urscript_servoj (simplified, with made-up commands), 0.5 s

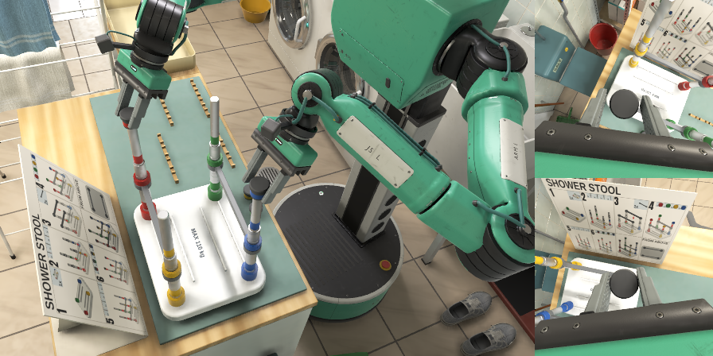R joints 79 24 -62 90 -124 93 -133, 725 -91 1232, 48 8 -87, 16 -99 -1, 36. L joints 83 45 -70 119 63 -97 72, 595 189 1229, 50 3 -86, 7 -100 0, 48. Torso joints 779. Base. Camera 921 592 1906, -40 -48 -78, -82 56 8
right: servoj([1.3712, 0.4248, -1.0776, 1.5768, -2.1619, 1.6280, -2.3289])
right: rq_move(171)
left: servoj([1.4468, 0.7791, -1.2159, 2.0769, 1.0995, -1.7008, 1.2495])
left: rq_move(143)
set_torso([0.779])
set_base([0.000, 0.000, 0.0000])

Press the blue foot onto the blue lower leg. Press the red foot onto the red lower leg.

right: servoj([1.3463, 0.4304, -1.0945, 1.5746, -2.1772, 1.5971, -2.3283])
right: rq_move(194)
left: servoj([1.4468, 0.7746, -1.2176, 2.0657, 1.1005, -1.6995, 1.2430])
set_base([0.000, 0.000, 0.0004])
